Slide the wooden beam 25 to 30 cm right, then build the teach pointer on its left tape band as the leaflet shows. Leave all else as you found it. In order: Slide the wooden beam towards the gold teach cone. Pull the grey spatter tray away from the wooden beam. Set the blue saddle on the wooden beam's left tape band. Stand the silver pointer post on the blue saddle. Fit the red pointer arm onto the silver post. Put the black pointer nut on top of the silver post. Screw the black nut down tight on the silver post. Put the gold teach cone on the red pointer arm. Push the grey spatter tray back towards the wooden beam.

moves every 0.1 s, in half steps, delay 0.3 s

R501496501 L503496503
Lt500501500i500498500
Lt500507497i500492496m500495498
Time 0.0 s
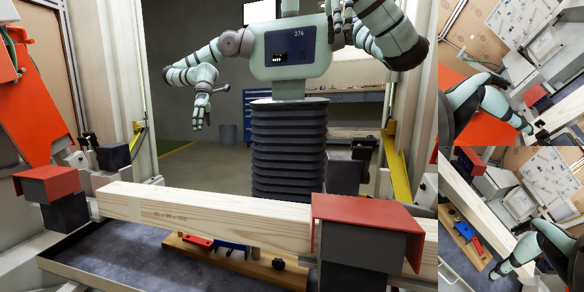C512 R484523441500600500471500404081t513490603i518589604m503590605e446473523 L559471373500600500529500596081t513510603i518411604m503410605e620476404

Lt500513493i500486493m500489494
Lt499517489i500482488m500483489
Lt500514489i500485489m500487490
Lt500509492i500490492m500491493
Lt500504495i500493493m500494494
Li500495495m500496497
Lt500501499i500496496
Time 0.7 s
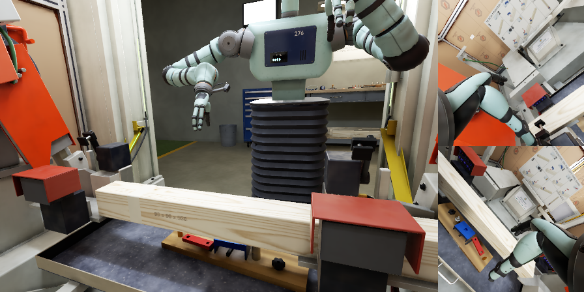C512 R484523441500600500471500404081t513490603i518589604m503590605e446473523 L559471373500600500529500596081t512528592i518394595m503394595e620476404

Li500497496
R506496500 Li500497496
R515490493 Li500497496
R529480481 Li501497496
R551466465 Li501497496
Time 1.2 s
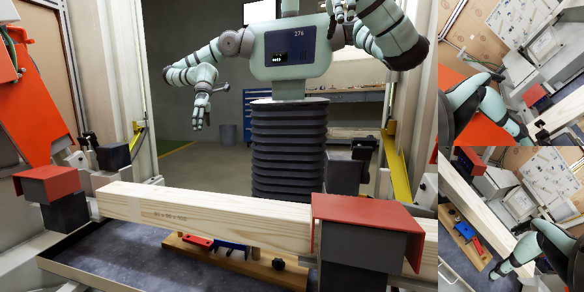C512 R484523441500600500471500404081t513490603i518589604m503590605e446473523 L559470373500600500529500596081t513531589i517391593m503390591e620476404

R569456453 Li501497496
R579450445 Li500497496
R584446442 Li500497496
R587444442 Li500498497
R587444442 Li500498497
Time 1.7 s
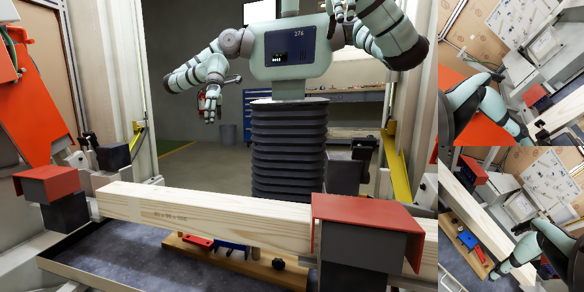C512 R499514431500600500471500404081t513490603i518589604m503590605e451486502 L559471373500600500529500596081t513531589i518390592m503390591e620476404

R586444444 Li500498497
R586444444e557462373 Li500498497
R586444441e542418374 Li500497497
R583446444e538398386 Li500497496
R577448450e546406410 Li500497496
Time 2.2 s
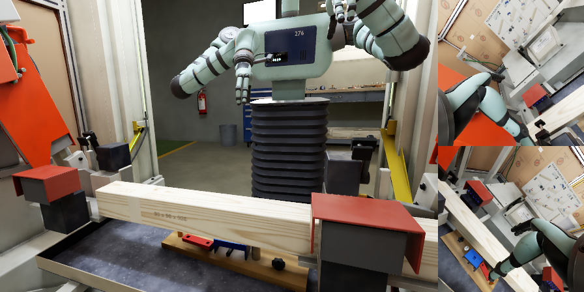C512 R522500414500600500471500404081t513490603i518589604m503590605e467485465 L559471373500600500529500596081t513531589i518390592m503390591e620476404

R567454457499500499500e552436436 Li500498497
R549466470 Li501498497
R528478483 Li501498497
R510488493 Li501498497
Li500498497
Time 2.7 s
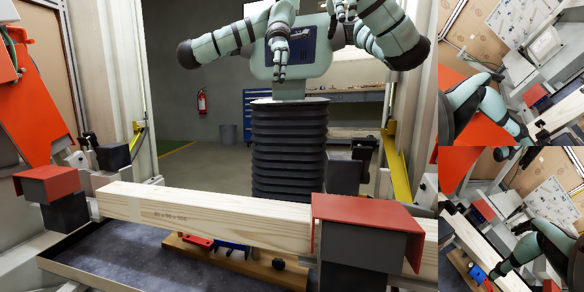C512 R542488400499600500471500404081t513490603i518589604m503590605e479464442 L559471373500600500529500596081t513531589i517390592m503390591e620476404

Li500498497
Li500497496
Li500497496
Li500497496
R501494504 Li500498497
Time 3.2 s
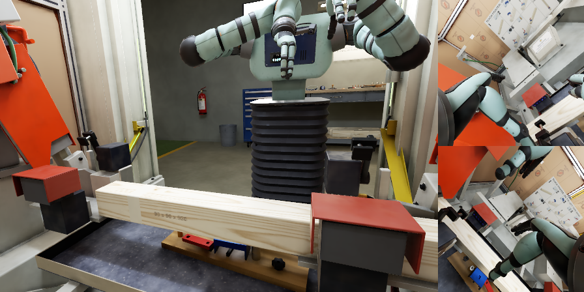C512 R543487399500600500471500404081t513490603i518589604m503590605e480463441 L559471373500600500529500596081t513531589i518390592m503390591e620476404

Li500498497
Li500498497
Li500498497
Li500498497
Li501498497
Li501498497
Li500498497 B500498500
R501496504 Li500497496 B498492500
R499496504 Li500497496 B497483500
Li500497496 B495473500
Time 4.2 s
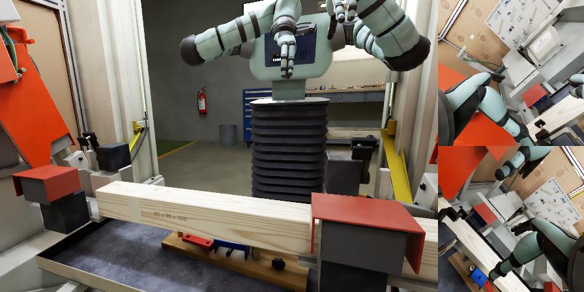C512 R543487399500600500471500404081t513490603i518589604m503590605e480463441 L559471373500600500529500596081t513531589i518390592m503390591e620476404

Li500498497 B494464500
Li500498497 B492457500
Li500498497 B491450500
Li501498497 B490444500
Li501498497 B489440500
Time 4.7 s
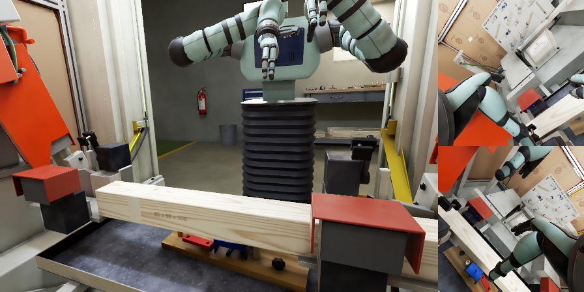C512 R528487407500600500471500404081t513490603i518589604m503590605e465462448 L544471381500600500529500596081t513531589i517390592m503390591e605476411

Li500498497 B489437500
Li500498497 B489434500
Li500498497 B488432500
Li500497496 B488433500
Li500497496 B488436500
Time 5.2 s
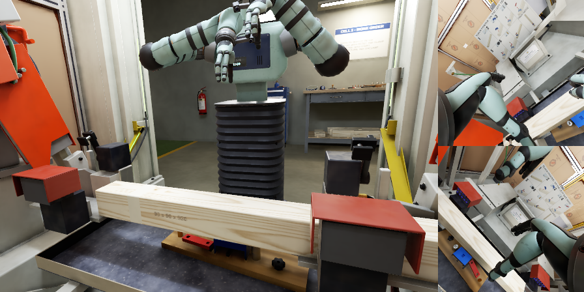C512 R498487422500600500471500404081t513490603i518589604m503590605e435462463 L514471396500600500529500596081t513531589i518390592m503390591e575476427

Li500497496 B489439500
Li500498497 B490443500
Li501498497 B491448500
Li501498497 B492455500
Li501498497 B493462500
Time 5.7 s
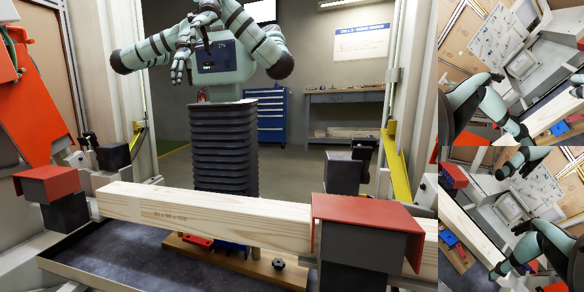C512 R466487439500600500471500404081t513490603i518589604m503590605e403463479 L482470412500600500529500596081t513531589i517390592m503390591e543476443

Li500498497 B495470500
Li500498497 B496480500
Li500498497 B498489500
Li500498497
Li500497496
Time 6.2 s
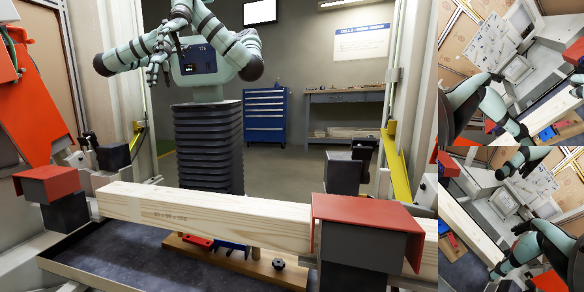C512 R448487447500600500471500404081t513490603i518589604m503590605e386462488 L464470421501600500529500596081t513531589i518390592m503390591e526476452

Li500497496
Li500497496
Li500498497
Li500498497
Li500498497
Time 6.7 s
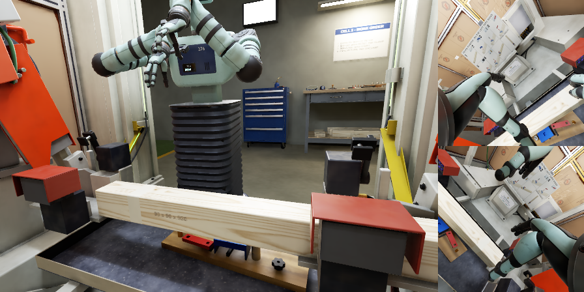C512 R448487447500600500471500404081t513490603i518589604m503590605e385462489 L464471421500600500529500596081t513531589i518390592m503390591e525476452

Li500498497
Li501498497
Li501498497
Li500498497
Li500497496
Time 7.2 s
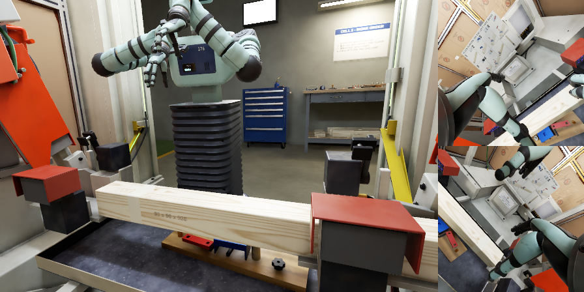C512 R448487447500600500471500404081t513490603i518589604m503590605e385462489 L464471421500600500529500596081t513531589i518390592m503390591e525476452

L503500506499504496500t500499500i500500498m500501500
L509510508494512489500e510504501
L516526515488526475500t500497503i500505501m500503503e528502500
L526546522484542459500m500503503e547500498
L524544521485540461500e554484491
L513520510493520479500e545460483
Le535444478
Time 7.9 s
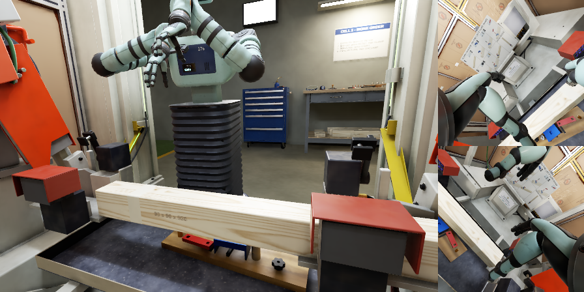C512 R448487447500600500471500404081t513490603i518589604m503590605e385462489 L466474422510599495539501592081t513530590i518391591m503391592e529476452

L503502506500506497500i500501501m500503502e532442481
L517532517490530473500t500497503i500503503m500504503e532474495
L531558525481552451500m500505504
L524542521487538462500t500497502i500504503m500505503
L510512510t500497502i500505504
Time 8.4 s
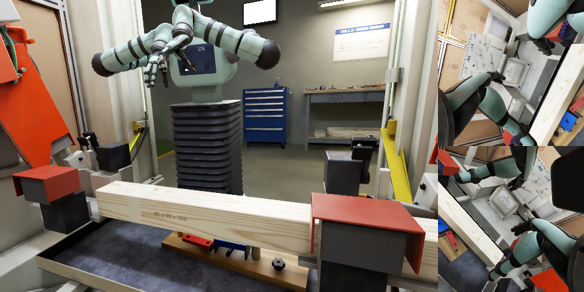C512 R448487447500600500471500404081t513490603i518589604m503590605e385462488 L471482425530594481559498581081t513528592i518394593m503395595e543465447

Lt500497502i500504503
L499498501500500500500t500497502m500500501
Lt500499500i500502501
L500496503t500494503i500506503m500503502
Lt500499501i501500500m500501500
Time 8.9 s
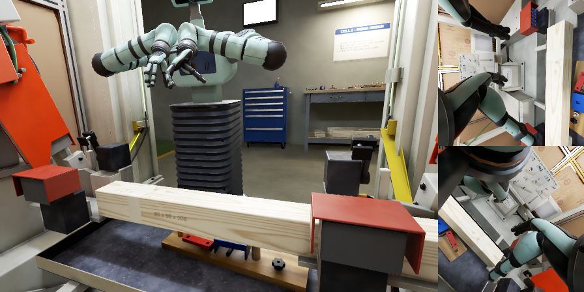C512 R448487447500600500471500404081t513490603i518589604m503590605e385463488 L476489427543583466574489567081t513523596i517400598m503400598e545467449

Li500498499
L500494503
L500492506m500499500
hold
hold
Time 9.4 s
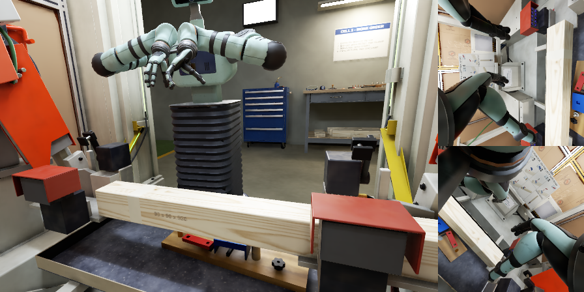C512 R448487448500600500471500404081t513490603i518589604m503590605e385462488 L476489427543583466574489567081t513520598i518401599m503401599e545467449

R484498499500492500500 L507508504497506494500t500499500i500502501m500502501
R465498493500480500500 L518524504494514486500t500496502i500501501m500501500
R438498487500462500500 L534548508490526473500t500492504i500506503m500503501
R412500481501448499500 L550570509485538463500t500499500i500502501m500502501
R399502477500442500500 L560584511481546456500t500497501i500503501m500501500
